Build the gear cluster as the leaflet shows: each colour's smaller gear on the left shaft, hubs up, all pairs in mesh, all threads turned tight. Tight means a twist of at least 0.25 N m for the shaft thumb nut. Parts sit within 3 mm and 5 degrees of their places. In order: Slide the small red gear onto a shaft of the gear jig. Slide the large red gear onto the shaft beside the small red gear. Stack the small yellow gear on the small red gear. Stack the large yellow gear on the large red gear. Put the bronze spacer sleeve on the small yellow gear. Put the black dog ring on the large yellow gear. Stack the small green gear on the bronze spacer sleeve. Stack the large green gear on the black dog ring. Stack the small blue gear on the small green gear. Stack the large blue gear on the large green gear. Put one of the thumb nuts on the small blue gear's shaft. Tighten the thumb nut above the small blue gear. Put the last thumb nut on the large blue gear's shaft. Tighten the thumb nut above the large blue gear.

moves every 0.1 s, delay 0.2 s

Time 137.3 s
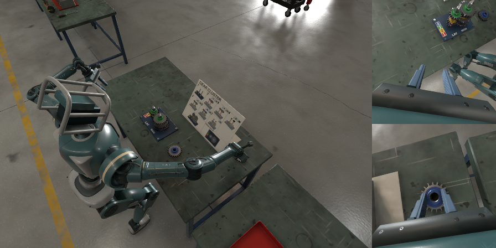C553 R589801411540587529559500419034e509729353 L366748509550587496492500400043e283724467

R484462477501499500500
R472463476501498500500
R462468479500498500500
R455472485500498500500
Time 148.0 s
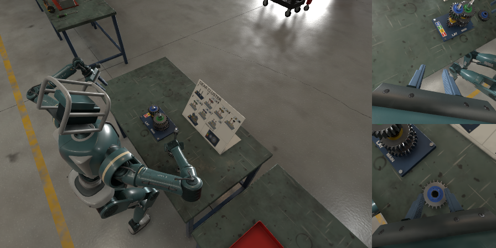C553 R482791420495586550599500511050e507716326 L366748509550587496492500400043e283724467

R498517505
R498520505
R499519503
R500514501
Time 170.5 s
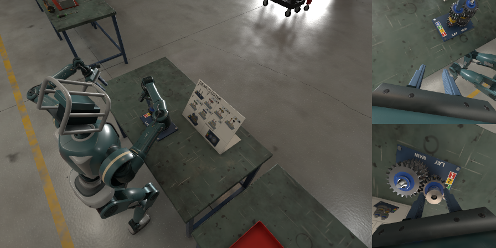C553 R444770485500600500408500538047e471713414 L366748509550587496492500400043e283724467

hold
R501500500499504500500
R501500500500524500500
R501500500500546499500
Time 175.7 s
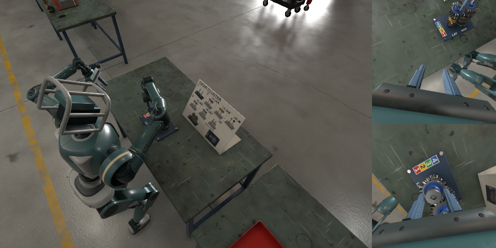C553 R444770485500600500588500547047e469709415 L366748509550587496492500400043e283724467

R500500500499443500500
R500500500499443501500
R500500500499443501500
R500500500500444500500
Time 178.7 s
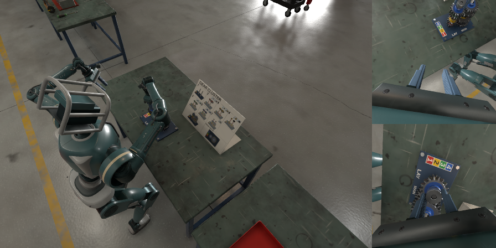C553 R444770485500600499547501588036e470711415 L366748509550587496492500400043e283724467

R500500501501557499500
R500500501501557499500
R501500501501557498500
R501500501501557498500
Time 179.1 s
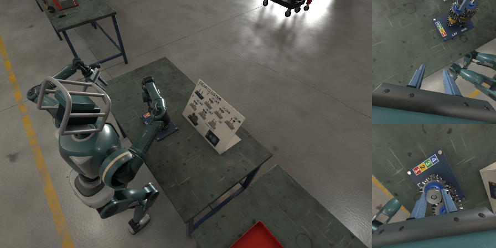C553 R444770485499600499598501521036e469709415 L366748509550587496492500400043e283725467

R501500501500557498500e496492500
R501500501500557498500
R501500501500557498500
R501500501500557499500
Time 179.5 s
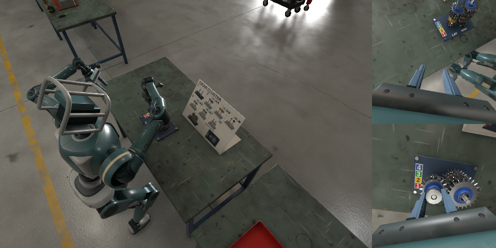C553 R444770485499600500579501438036e469707414 L366748509550587496492500400043e283725467

R501500501500557499500
R501500501500557499500
R501500501500557499500
R501500500500557499500
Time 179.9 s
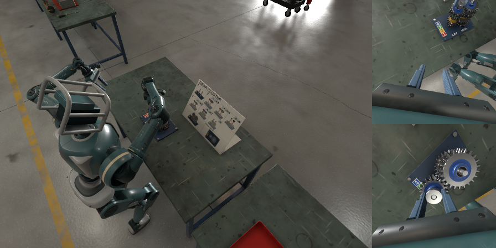C553 R444771485499600500503500400036e468704414 L366748509550587496492500400043e283724467

R501500500500553499500
R501500500499532499500e494494501
R501500500499511499500
hold
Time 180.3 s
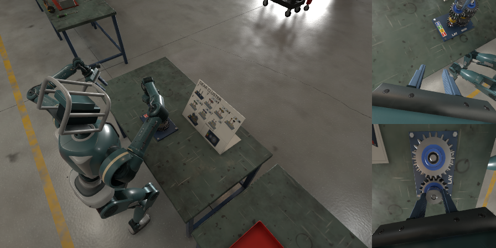C553 R444771485499600501427500432036e467702414 L366748509550587496492500400043e283724467

hold
R501500500500500500511
hold
hold
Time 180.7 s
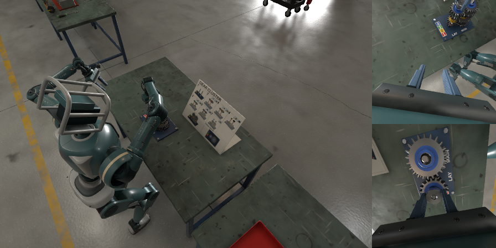C553 R444771485500600500421500439036e466701415 L366748509550587496492500400043e283724467

hold
R499500500500495500500
R499500500500476500500
R500500500499455500500
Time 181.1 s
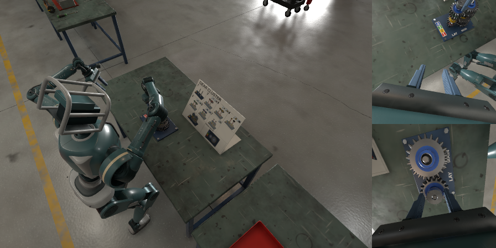C553 R444771485500600500420500439047e466701415 L366748509550587496492500400043e283724467

R500500500499446500500
R500500500500444500500
R501500499500444500500
R500500500500444500500
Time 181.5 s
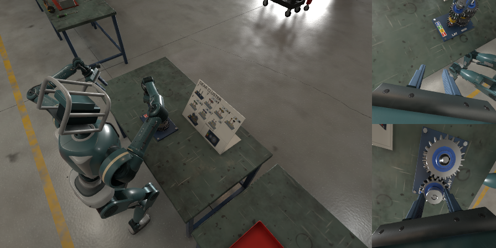C553 R444771486500600500476500403047e467703415 L366748509550587496492500400043e283724467

R500500501500444500500
R500500500500445500500
R500500500500444500500
R500500500499445500500
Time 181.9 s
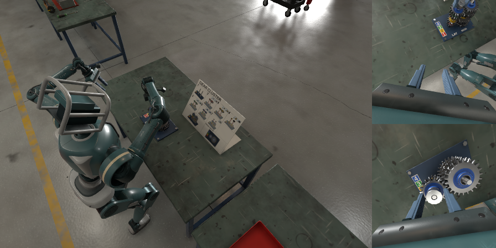C553 R444771485500600500549500413047e468705415 L366748509550587496492500400043e283724467

R500500500499444500500
R500501500500444500500
R500500500500444500500
R500500500500445500500
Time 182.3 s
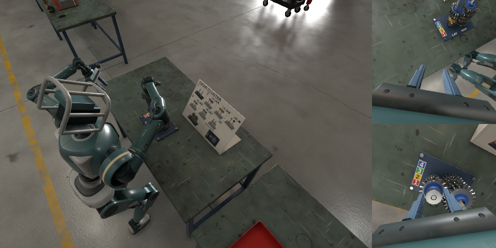C553 R444770485500600499598500480047e469708415 L366748509550587496492500400043e283724467

R500500500500444500500
R500500500499444500500
R500500500499444500500
R500500500500445500500
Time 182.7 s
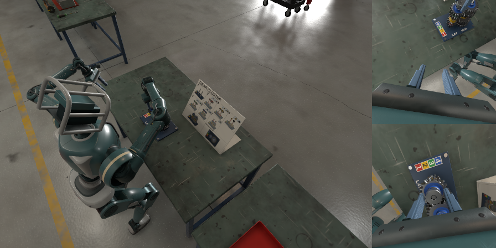C553 R444771485500600500579500561047e470710415 L366748509550587496492500400043e283724467

R500500500500445500500
R500500500499445500500
R500500500499444500500
R500500500499448500500
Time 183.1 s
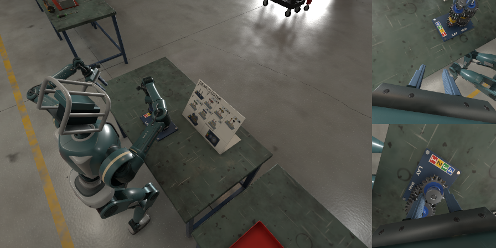C553 R444770485500600501506499600047e470711415 L366748509550587496492500400043e283724467

R500500500500468500500
R500500500500489500500
hold
hold
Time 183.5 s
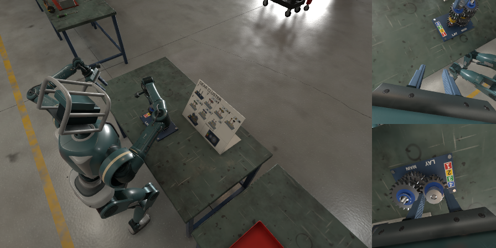C553 R444770485500600500440500580047e470712415 L366748509550587496492500400043e283724467

R500500500500500500460
R500500500500500500460
R500500500500500500460
R500500500500500500463
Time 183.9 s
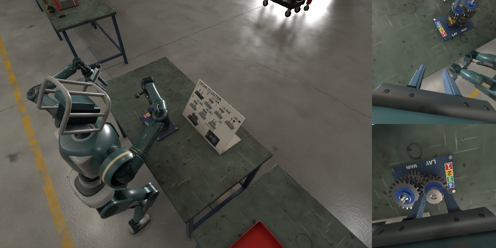C553 R444770485500600500439500579039e470712415 L366748509550587496492500400043e283724467

R500500500500504500500
R500500500500524500500
R500500500500545500500
R500500500501554500500
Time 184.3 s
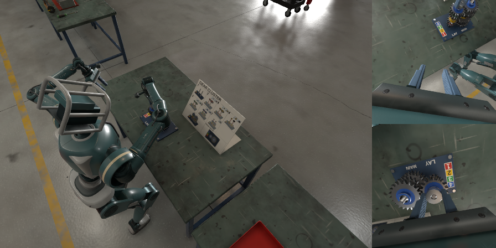C553 R444770485500600500445500583036e470712415 L366748509550587496492500400043e283724467

R500500500501556500500e499494501
R500500500501556500500
R500500501501556500500
R500500501501556500500
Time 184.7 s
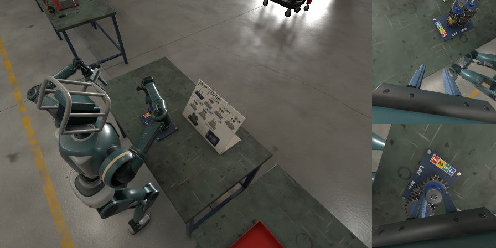C553 R444771485500600499523501597036e470711415 L366748509550587496492500400043e283724467

R500500501501557499500
R500500501501556499500
R500500501501555499500
R500500501501556499500
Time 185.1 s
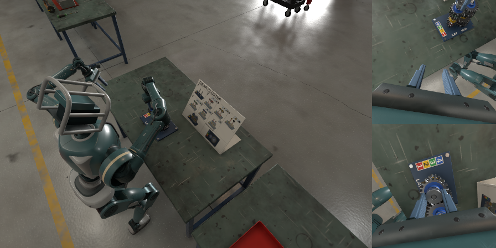C553 R444771485499600499589501546036e469710415 L366748509550587496492500400043e283724467

R501500501501557498500
R501500501501556498500e497491500
R501500501500556498500
R501500501500556498500
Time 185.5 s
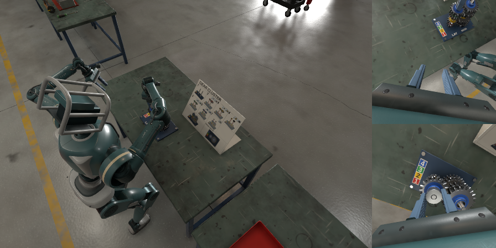C553 R444771485499600500593501463036e469708414 L366748509550587496492500400043e283724467

R501500501500556498500
R501500501500555499500
R501500501500556499500
R501500501500556499500
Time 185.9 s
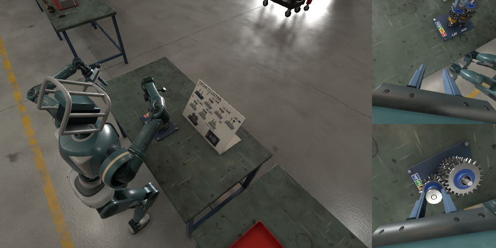C553 R444771485499600500533501406036e468705414 L366748509550587496492500400043e283725467

R501500501499555499500
R501500500499556499500
R501500500500552499500
R501500500500532499500
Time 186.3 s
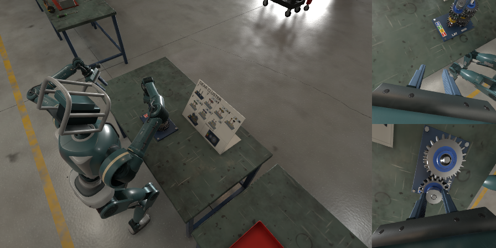C553 R444771485499600500450500413036e467703415 L366748509550587496492500400043e283725467

hold
hold
R501500500500500500500
hold
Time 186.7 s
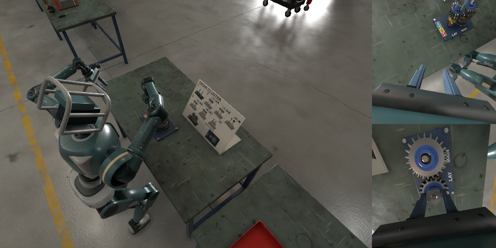C553 R444771485499600500421500439036e466702415 L366748509550587496492500400043e283725467

R501500500500500500511
hold
hold
hold
R500500500500496500500
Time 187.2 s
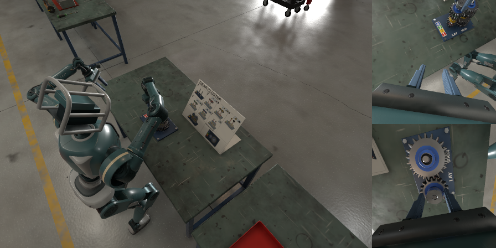C553 R444771485500600500421500439047e466702415 L366748509550587496492500400043e283725467

R500500500499476500500
R500500500499455500500
R499500500500447500500
R500500500500445500500
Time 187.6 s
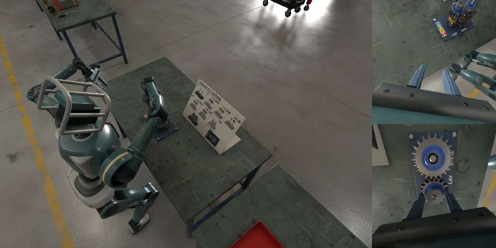C553 R444771485500600500439500421047e466702415 L366748509550587496492500400043e283725467

R500500500500444500500
R500500500500444500500
R500501500500444500500
R500500500500444500500
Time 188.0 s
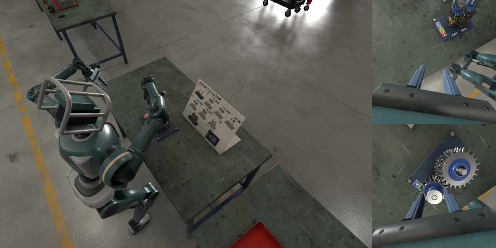C553 R444771486500600500519500402047e468705415 L366748509550587496492500400043e283725467

R500500500500444500500
R500500500499444500500
R500500500499445500500
R499500500500444500500
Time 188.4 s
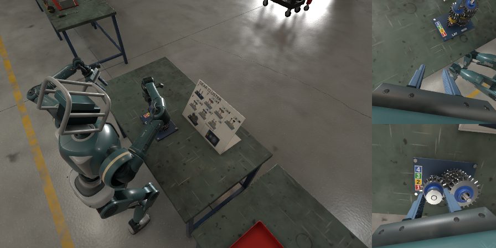C553 R444771485500600500587500450047e469707415 L366748509550587496492500400043e283725467

R500500500500444500500
R500500500500445500500
R500500500499445500500
R500500500499444500500
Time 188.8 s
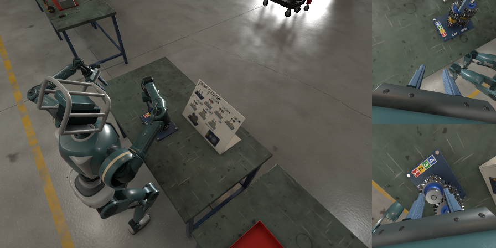C553 R444771485500600500594500533047e469709415 L366748509550587496492500400043e283725467

R500500500500444501500
R501501500500445501500
R500501500500444500500
R500500500500444500500
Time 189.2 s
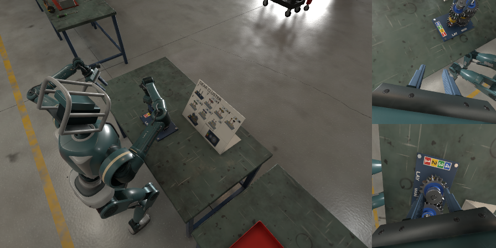C553 R444771485500600500537500593047e470711415 L366748509550587496492500400043e283725467

R500499500499444500500
R500500500499449500500
R499500500500468500500
R500500500
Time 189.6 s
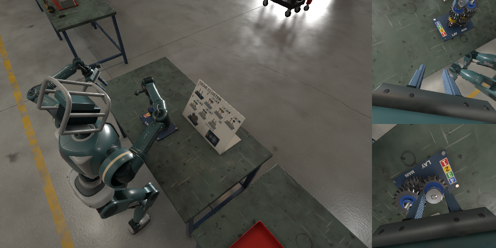C553 R444771485500600500455500589047e470713415 L366748509550587496492500400043e283725467

hold
R501500500500500500500
hold
R500500500
R500500500500500500460
